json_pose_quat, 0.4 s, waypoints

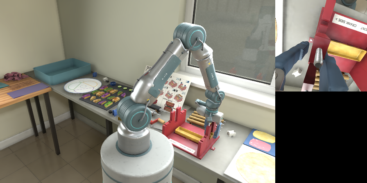R -28 -460 89, 1 1 -100, 96 29 1, 37. Base. Camera -671 417 838, 76 -48 -43, -53 -85 0
{"arm": {"position": [-0.028, -0.460, 0.089], "rotation": [0.001, -0.596, -0.803, -0.006], "gripper": 0.037}, "base": [0.000, 0.000, 0.000]}

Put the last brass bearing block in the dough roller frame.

{"arm": {"position": [-0.028, -0.459, 0.089], "rotation": [0.003, -0.598, -0.802, -0.003], "gripper": 0.042}}
